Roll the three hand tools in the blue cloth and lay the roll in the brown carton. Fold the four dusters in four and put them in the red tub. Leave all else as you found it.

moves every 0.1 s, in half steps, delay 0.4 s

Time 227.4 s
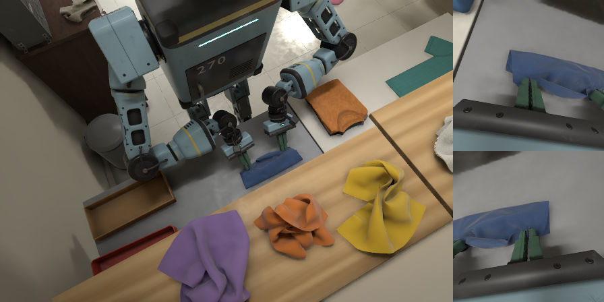C568 R506756337537577448414507449006e419705327 L541756353519576438408492461003e591705434

hold
hold
R496506502502500501500 L499506504501498498500
R493510505502502504500 L499512510504498498500
R492512506502504504500 L500512513506498500500e500500497
R492512506502502504500 L501510511506496500500
R495508503502502504500 L500506506
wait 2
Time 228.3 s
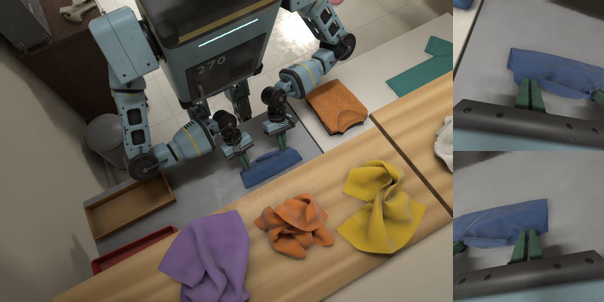C568 R505757337535578448413506450006e419705327 L541757354521577440409493460003e590706435

R497502497500500500522 L503502503500500500525
R494500498 L505502504
R494500498 L506500502
R494500498 L506502502
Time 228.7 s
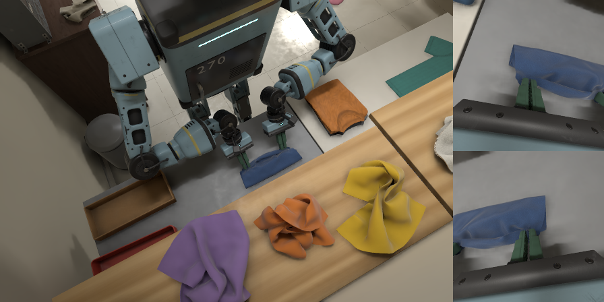C568 R505759338533579448413505452006e419706328 L541758355522578442409494458003e590706434

R495500496 L507502504
R495500496 L507502504
R497500497
hold
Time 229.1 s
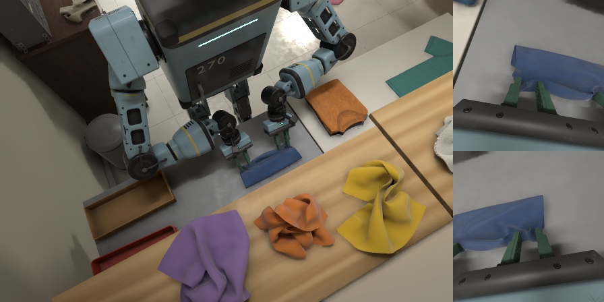C568 R503759337533579448413505452028e418706328 L542758356522578442409494458028e590706435

hold
R484472516509492511500e497484482 L499476523514508502500
R473446529517486520500e496474471 L498452543526514503500
R482452521515480520500e503474471 L503452534524520502500
R495472512510476519500 L513468522520526498500
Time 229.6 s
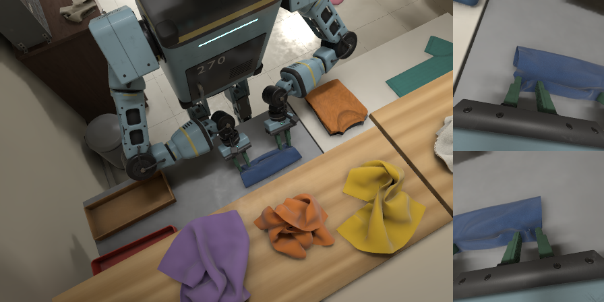C568 R503759337533579448413505452028e417706328 L543758356522578442409494458028e591705436

R505480504507474519500 L522478514515530497500
R508482499505472519500 L527480512513532497500
R511486499503470518500 L530484514510532498500
R514488499504470517500 L532486514510530498500
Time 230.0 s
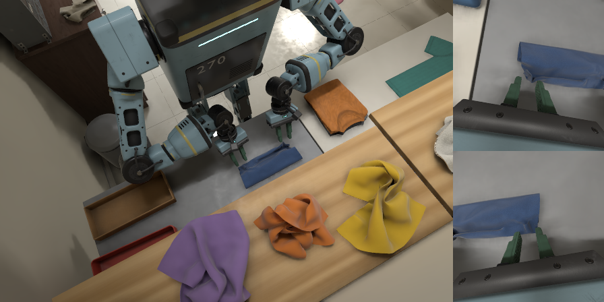C568 R499751341529586459418501443028e417701323 L543751363515586451406498467028e596700435

R517490499504472517500 L534488513511530496500
R518490497503472518500e536474478 L535490511513532497500
R520492498505470519500 L534492513511532499500
R521494497505470519500 L535490511510532498500
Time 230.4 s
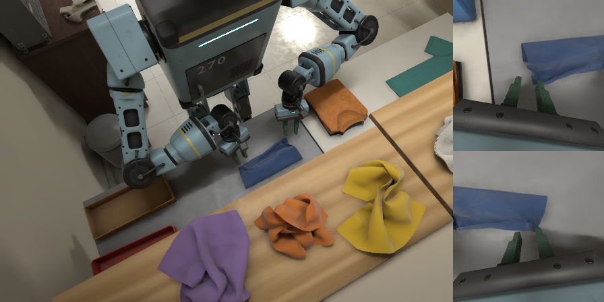C568 R500747341524592468432492427028e421697318 L549746366507590457401503490028e605690437

R521496497504472517500 L535492511511532496500
R519498495504472517500 L532492509511530496500
R519498495504470517500 L526492506510532498500
R519500495505470512500 L525490505508532499500e513466503
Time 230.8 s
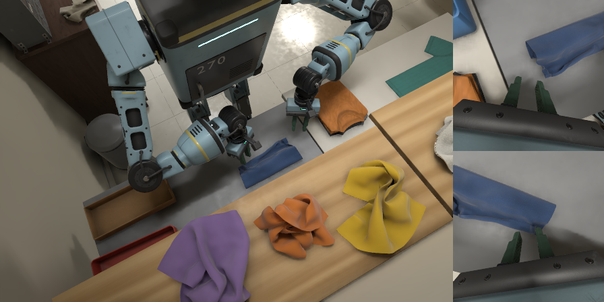C568 R504745341519595474449487415028e429692313 L555744368500593463401505511028e612680441

R522500495505468509500 L524490502504532501500e512468505
R525500495506468508500 L524490499502532501500e509472508
R525500495508468506500 L523492498502532501500
R526498493508468506500 L524490494502532501500
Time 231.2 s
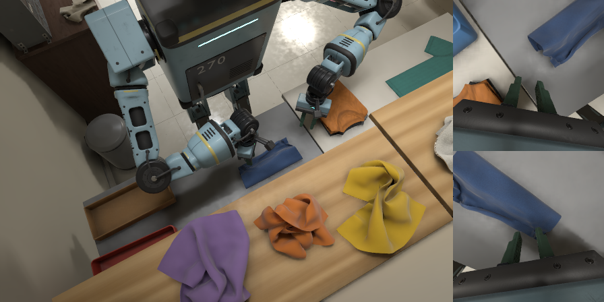C568 R509744340510598482475485404028e436688311 L563742370494596472408505538028e615672443

R528500495506466508500 L524492494503532503500
R529500493506466508500 L522494492503532503500
R529502493508468506500 L523494491502532501500
R532500493508468506500 L522494490502534501500
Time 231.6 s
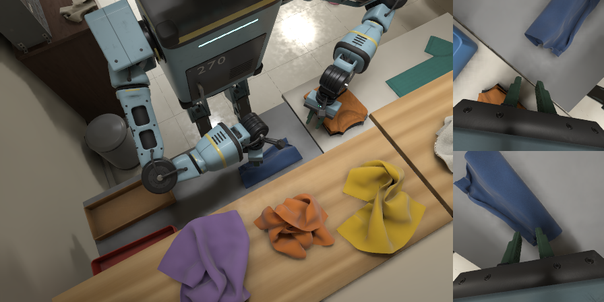C568 R514744339507599489500489401028e441684309 L568740370487596477420503560028e618665444

R533500491506468508500 L522492487502534501500
R531500492505470507500e534480503 L519494487502530501500
R518500494505482504500 L512496492502518501500
hold
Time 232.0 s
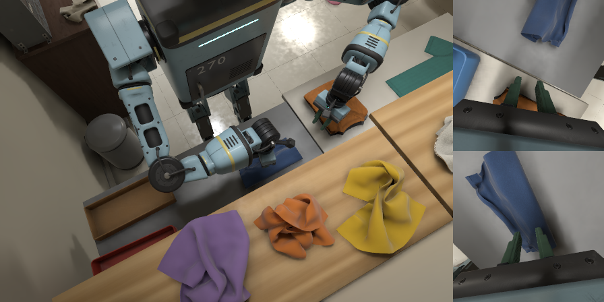C568 R520744338504600496525495403028e448681309 L573738369480596483437501578028e618663444

R500500500
R500498500498500499500
hold
R500502500500500500540
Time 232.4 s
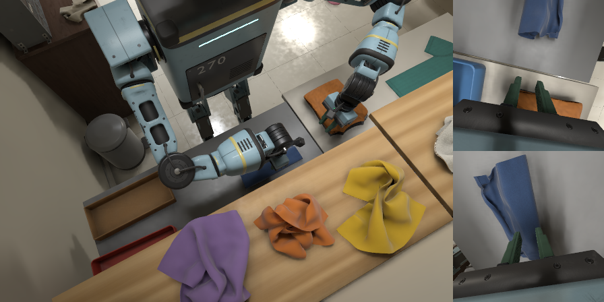C568 R526744336499600500545501411028e454677310 L577737366476596488454500589028e619662441

R498506499500500500540
R498512499500500500540
R501514498500500500529
R502514501
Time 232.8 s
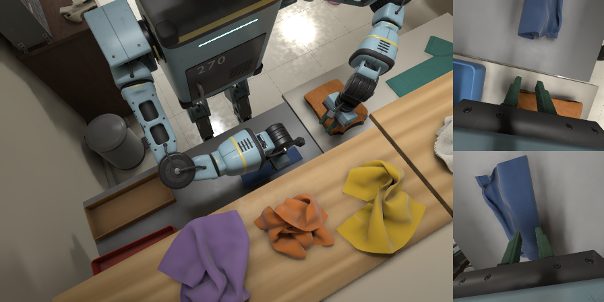C568 R526744336500600500545500411028e454677310 L577736366476596488455500589028e619662441

R500514500
R500516500
R500514500
R500512500
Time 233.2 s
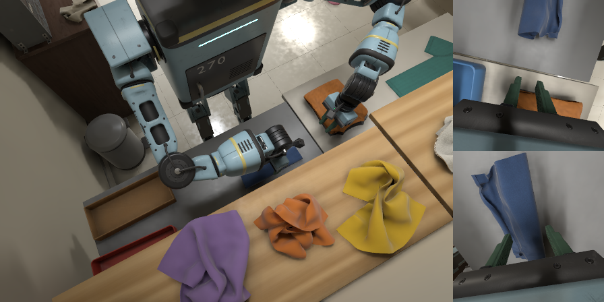C568 R526746336500600500545500411072e454678310 L577737366476596488455500589028e619662441

R500508500
hold
hold
hold
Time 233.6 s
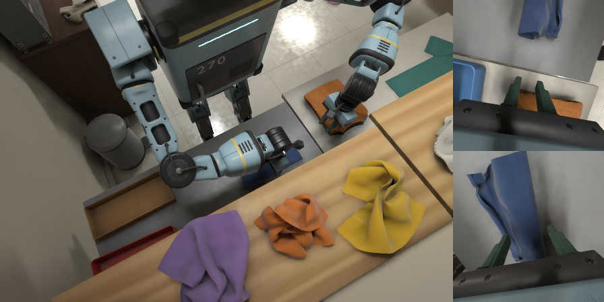C568 R526749336500600500545501411072e454680311 L577737366476596488454500589028e619662441

R500502500
R500506500
R500510500
R500512500
R500512500
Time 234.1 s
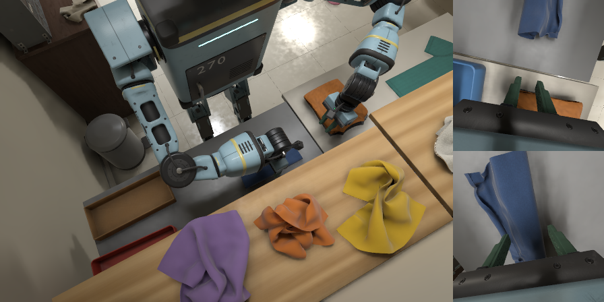C568 R526750336500600500545501411072e454680312 L577737366476596488454500589028e619662441

R500510500
R500510500
R500510500
R500510500
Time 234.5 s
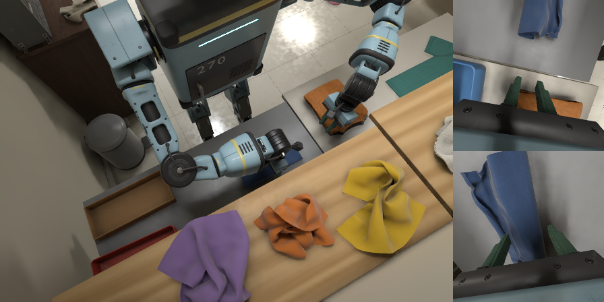C568 R526753336500600500545500411072e454681312 L577737366476596488454500589028e619662441

R500510500
R500510500
R500510500
R500510500
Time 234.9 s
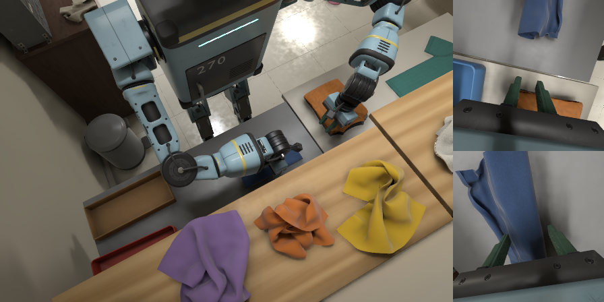C568 R526755336500600500545501411072e455682313 L577737366476596488454500589028e619662441

R500512500
R500512500
R499510502
R500508500
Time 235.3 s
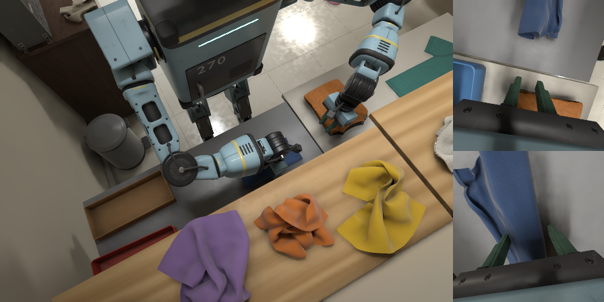C568 R526757336500600500545501411072e455683313 L577737366476596488454500589028e619662441

hold
hold
hold
R498500499500500500497
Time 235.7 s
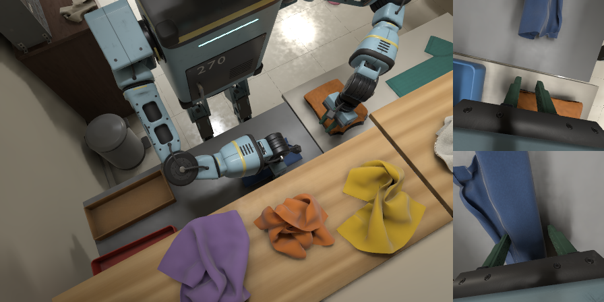C568 R526759336500600500545501411072e455684314 L577737366476596488454500589028e619662441

R498500499500500500496
R500500500
R500500500500500500497
hold
R500500500500500500497
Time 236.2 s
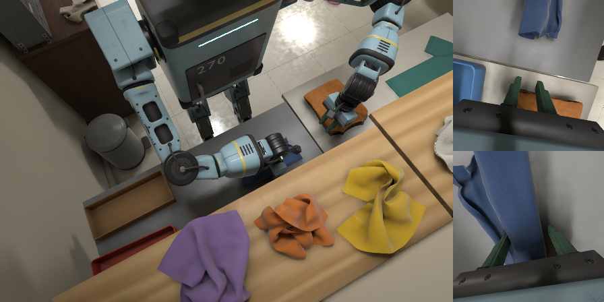C568 R526760336500600501545501411069e455685314 L577737366476596488454500589028e619662441

hold
hold
hold
R500500500500500500497
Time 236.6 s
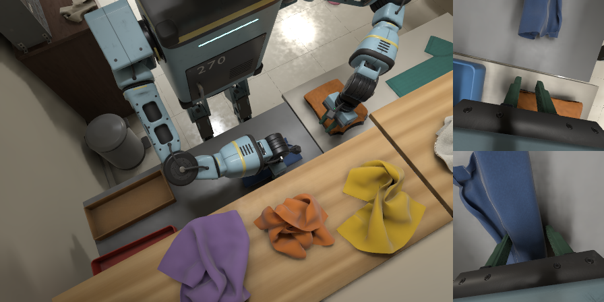C568 R526760336499600501545501411065e455685314 L577737366476596488454500589028e619662441

R500500500500500500496
hold
R501500498500500500497
hold
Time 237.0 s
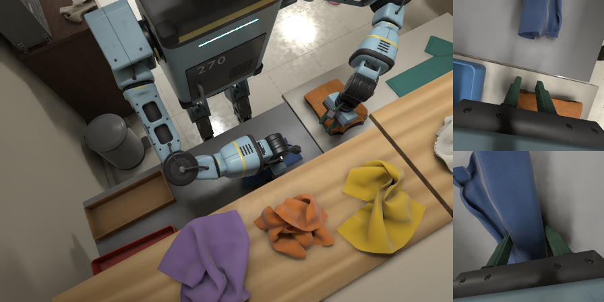C568 R526760336499600501545501411060e455685314 L577737366476596488454500589028e619662441

hold
hold
hold
R500502500498500499496
